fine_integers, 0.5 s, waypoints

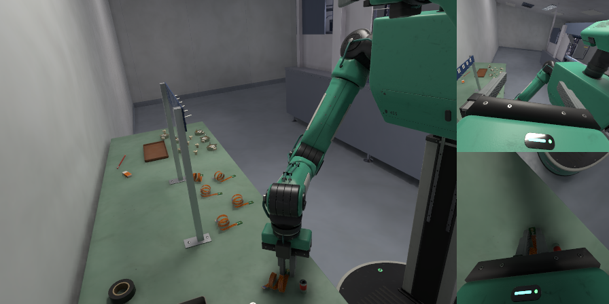R 579 0 12, 1 -1 -100, -66 76 -1, 14. L 397 51 610, -43 -90 -10, -90 44 -1, 110. Camera 915 474 596, -38 -84 -39, -89 45 -11
57913,-24,1220,-10974,29400,-121,1352,39708,5084,60978,9197,-14853,8469,11000

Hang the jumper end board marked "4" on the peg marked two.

57526,-414,7661,-14958,23498,-3537,44,39730,5070,60976,9203,-14865,8467,11000
